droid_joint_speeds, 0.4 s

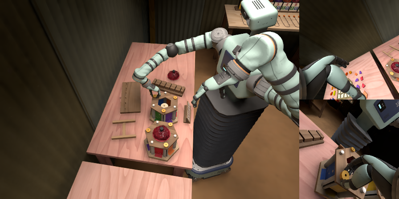R joints 65 34 -63 56 149 -122 -74, 470 -158 1025, 0 0 -100, -85 52 0, 22, tips 12 21 105, 20 56 106, 6 54 106. L joints 119 86 -68 86 141 -122 72, 421 344 1529, 0 0 -100, -100 0 0, 81, tips 13 10 103, 18 -89 104, 3 -90 105. Torso joints 411. Base. Camera 684 683 1987, -13 -64 -76, -97 24 -3

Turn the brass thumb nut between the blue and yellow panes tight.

[-0.40, 0.63, 0.14, 1.03, -0.85, 1.79, 1.20, 0.96, 0.005, 0.031, -0.007, -0.002, -0.016, -0.004, 0.000, -0.003, -0.004, 0.00, 0.00, 0.00, 0.00, 0.01, -0.01, 0.00, 0.00, 0.000, 0.000, 0.000, 0.000, 0.000, 0.000, 0.000, 0.000, 0.000, -0.002, 0.000, 0.000, 0.000]
